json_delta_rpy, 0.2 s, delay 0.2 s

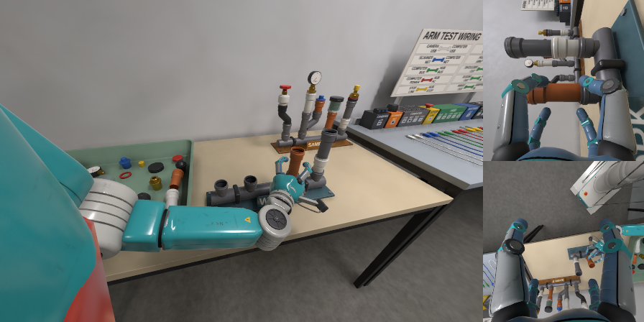R 487 -100 466, 0 0 -100, 0 100 0, 126, tips 0 -73 123, 72 0 123, 0 72 123, -72 0 123. L 531 210 109, 96 26 1, 19 -68 -70, 65, tips 0 39 123, 38 0 123, 0 -39 123, -40 0 123. Base. Head 43 33. Camera 142 61 397, 61 57 -55, 68 -73 0

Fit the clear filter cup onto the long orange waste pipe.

{"left": {"position": {"x": -24.9, "y": 11.0, "z": 15.6}, "rotation": {"roll": -3.6, "pitch": 7.1, "yaw": 0.9}, "grip": 0.69, "middle": {"middle_x": 0.0, "middle_y": 1.4, "middle_z": 0.3}, "ring": {"ring_x": 3.0, "ring_y": 0.0, "ring_z": 0.9}}}
